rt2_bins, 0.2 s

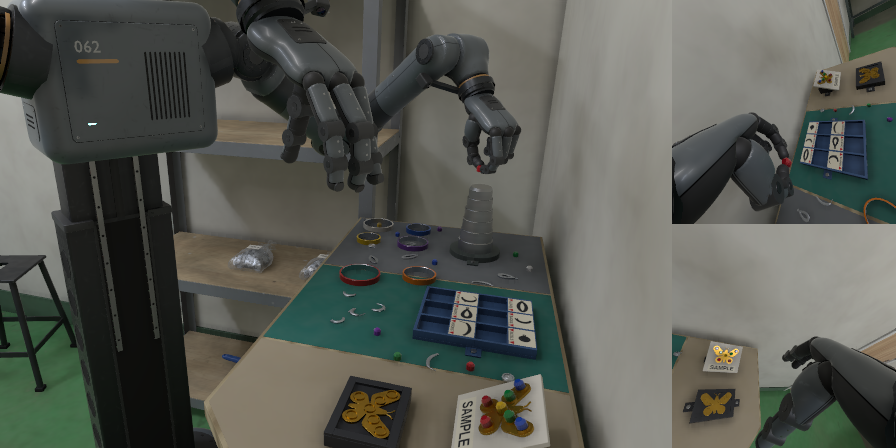R 586 17 333, 0 0 -100, 100 0 0, 96, tips 17 -13 122, 29 106 123, 6 107 125, -18 107 121. L 460 476 231, -1 0 -100, -97 23 1, 0, tips 16 -34 107, 25 -55 109, 6 -45 64, -14 -42 57. Base. Camera 972 -285 440, -73 60 -33, 63 77 1

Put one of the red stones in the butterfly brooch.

0 128 128 128 128 128 128 0 128 128 128 128 128 128 128 128 128 128 128 128 141 91 131 128 127 119 255 128 128 128 128 128 128 128 128 128 128 128 128 128 128 128
